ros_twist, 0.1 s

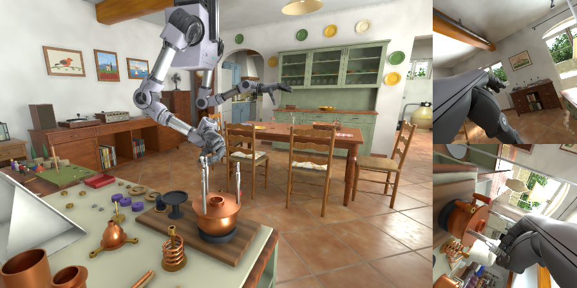R 200 -461 235, -25 -91 -32, 97 -24 -5, 8, tips 15 32 125, 21 56 125, 5 55 126, -12 42 56, -28 39 51. L 456 248 426, 66 -26 -71, -75 -13 -65, 96, tips 15 12 123, 26 -105 124, 5 -106 125, -16 -106 122, -40 -102 103. Base. Camera 426 -1110 467, -27 93 -25, 96 27 -1

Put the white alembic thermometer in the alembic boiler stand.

right_twist: {linear: {x: 0.125, y: 0.035, z: -0.049}, angular: {x: -0.70, y: 0.19, z: -0.05}}
right_gripper: {position: 0.000}
right_thumb: {thumb_x: 0.000, thumb_y: 0.000, thumb_z: 0.000}
right_index: {index_x: 0.000, index_y: 0.000, index_z: 0.000}
right_middle: {middle_x: 0.000, middle_y: 0.000, middle_z: 0.000}
right_ring: {ring_x: 0.000, ring_y: 0.000, ring_z: 0.000}
right_little: {little_x: 0.000, little_y: 0.000, little_z: 0.000}
left_twist: {linear: {x: 0.000, y: 0.000, z: 0.000}, angular: {x: 0.00, y: 0.00, z: 0.00}}
left_gripper: {position: 0.096}
left_thumb: {thumb_x: 0.000, thumb_y: 0.000, thumb_z: 0.000}
left_index: {index_x: 0.000, index_y: 0.000, index_z: 0.000}
left_middle: {middle_x: 0.000, middle_y: 0.000, middle_z: 0.000}
left_ring: {ring_x: 0.000, ring_y: 0.000, ring_z: 0.000}
left_little: {little_x: 0.000, little_y: 0.000, little_z: 0.000}
cmd_vel: {linear: {x: 0.000, y: 0.000}, angular: {z: 0.00}}
